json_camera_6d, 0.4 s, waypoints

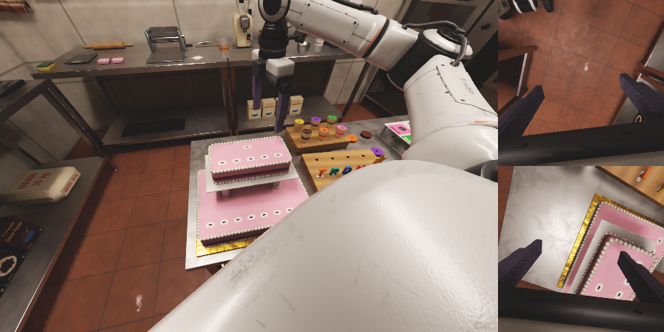R 56 -156 530, 0 66 75, 43 68 -60, 128. L -523 223 120, 0 67 74, -78 47 -42, 128. Base. Head -39 48. Camera 558, 0 -67 -75
{"right": {"position": [0.056, -0.156, 0.530], "rotation": [0.905, -0.320, 0.281, 0.426, 0.675, -0.602], "gripper": 0.128}, "left": {"position": [-0.523, 0.223, 0.120], "rotation": [0.631, 0.577, -0.519, -0.776, 0.467, -0.424], "gripper": 0.128}, "base": [0.000, 0.000, 0.000], "head": [-0.682, 0.842]}

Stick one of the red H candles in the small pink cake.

{"right": {"position": [0.056, -0.156, 0.531], "rotation": [0.905, -0.320, 0.281, 0.426, 0.675, -0.603], "gripper": 0.128}, "left": {"position": [-0.523, 0.223, 0.120], "rotation": [0.631, 0.579, -0.517, -0.776, 0.470, -0.420], "gripper": 0.128}, "base": [0.000, 0.000, -0.235], "head": [-0.682, 0.842]}
